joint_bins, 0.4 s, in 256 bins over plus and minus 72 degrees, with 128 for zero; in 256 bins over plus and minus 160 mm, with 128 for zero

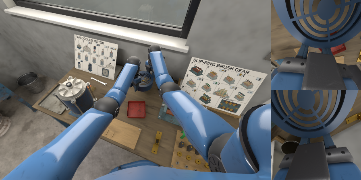R joints 5 52 46 0 -97 -125, 710 -275 126, 2 -1 -100, 87 50 1, 43. L joints -32 56 38 0 -94 -28, 623 -121 123, 0 1 -100, -87 -50 0, 43. Torso joints 672. Base. Head -13 53. Camera 104 -17 790, 59 -13 -80, -22 -98 0

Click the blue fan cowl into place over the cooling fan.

128 128 128 128 128 128 116 128 128 127 128 128 128 115 154 128 128 128 128 128
